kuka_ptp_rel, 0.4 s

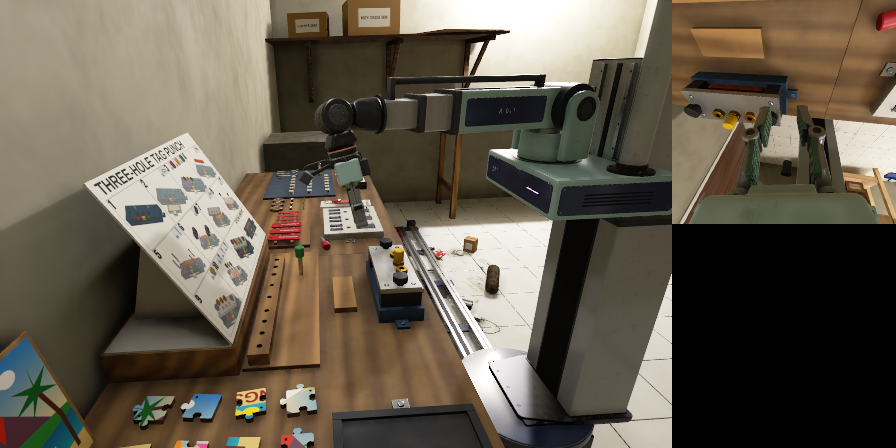R joints -14 91 61 60 12 -101 13, 564 176 129, -22 15 -96, 1 -99 -16, 32. Torso joints 687. Base. Camera 647 980 443, -3 -93 -37, -100 5 -3

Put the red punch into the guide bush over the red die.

PTP_REL {A1 -3.19, A2 -1.42, A3 6.6, A4 6.7, A5 -18.63, A6 1.07, A7 -28.41}
